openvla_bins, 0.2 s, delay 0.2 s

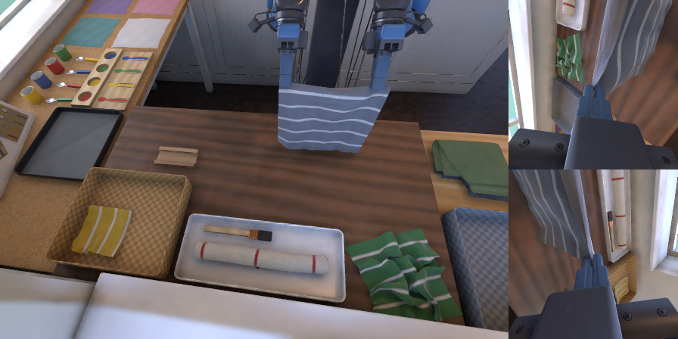R 79 -223 636, -3 95 32, -13 32 -94, 3. L 302 -208 611, -3 95 33, 12 -32 94, 3. Base. Camera 1540, -6 -49 -87

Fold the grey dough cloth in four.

127 145 129 132 128 128 6 127 145 129 132 128 128 6 128 128 128
